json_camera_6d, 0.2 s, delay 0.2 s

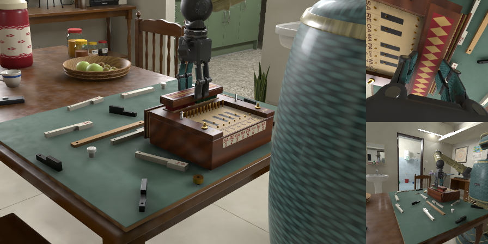R 30 -94 1208, -3 93 36, -72 -27 64, 51. Base. Camera 508, 3 -93 -36
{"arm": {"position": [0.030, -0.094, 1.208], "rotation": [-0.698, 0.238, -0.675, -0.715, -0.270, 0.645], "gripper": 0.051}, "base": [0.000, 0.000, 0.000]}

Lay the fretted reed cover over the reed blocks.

{"arm": {"position": [0.029, -0.086, 1.213], "rotation": [-0.699, 0.247, -0.672, -0.715, -0.269, 0.645], "gripper": 0.046}, "base": [0.000, 0.000, 0.000]}
